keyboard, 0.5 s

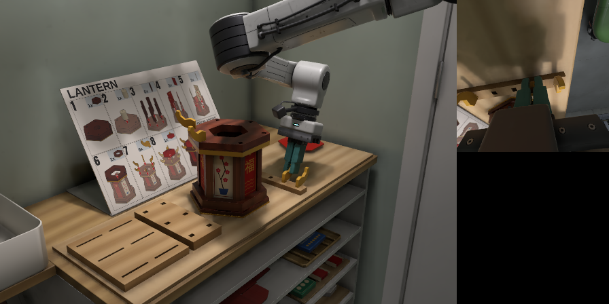R 153 478 1064, -21 95 -24, 75 0 -66, 7. Base. Camera 527, 0 38 93, 100 1 0

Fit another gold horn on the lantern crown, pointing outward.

> a4 r78 s7 e4 l1 x7
